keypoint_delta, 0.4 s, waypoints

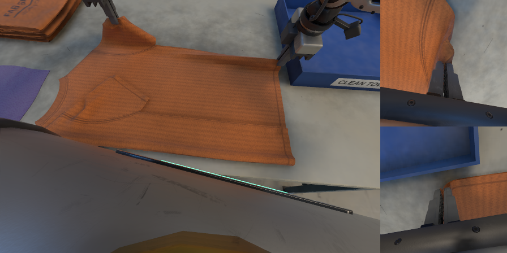R 277 359 382, 1 99 16, -8 16 -98, 4. L -229 306 497, 1 99 13, 8 -13 99, 4. Base. Head 14 66. Camera 1228, 0 91 41, 100 0 0

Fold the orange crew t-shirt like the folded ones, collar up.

R498491477501494515502496525 L497459458499499503500499512 B500500500
